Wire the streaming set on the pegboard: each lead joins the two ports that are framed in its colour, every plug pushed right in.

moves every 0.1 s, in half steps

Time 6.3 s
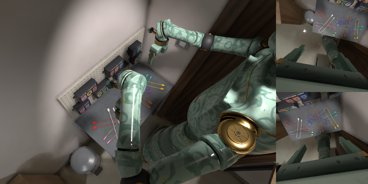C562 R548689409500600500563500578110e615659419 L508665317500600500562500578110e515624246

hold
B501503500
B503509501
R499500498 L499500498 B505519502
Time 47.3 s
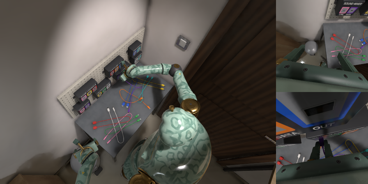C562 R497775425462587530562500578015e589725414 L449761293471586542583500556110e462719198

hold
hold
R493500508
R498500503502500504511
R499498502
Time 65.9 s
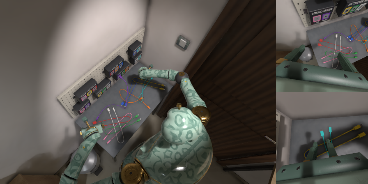C562 R554806451524587544588500452030e602730402 L456762322483586547594500533110e445719226

R511530520
R501508504
hold
R498498499500500500500
hold
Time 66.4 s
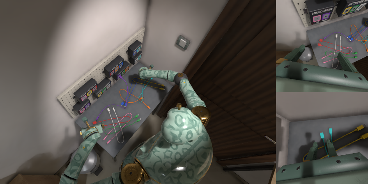C562 R554809453525586544587500451030e601732401 L456762322483586547594500533110e445719226

hold
hold
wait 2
R499500498
hold
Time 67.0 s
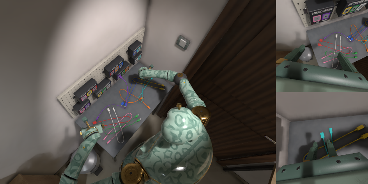C562 R554809453525586544587500451030e600732401 L456762322483586547594500533110e445719226

hold
R500498500
hold
R508512510500500500495
R522538527500498500500
R526548534500496500500
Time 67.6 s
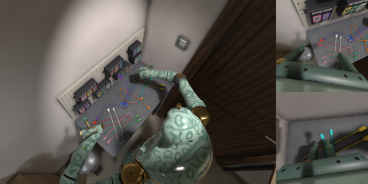C562 R556813456525586544587500451025e600734400 L456762322483586547594500533110e445719226

R521538529
R514528516499498502500
R505526505
R502524501
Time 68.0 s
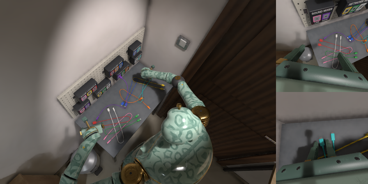C562 R559820460523587544588500453025e598738398 L456762322483586547594500533110e445719226

R501522498
R500516500
R500508500
R500504500
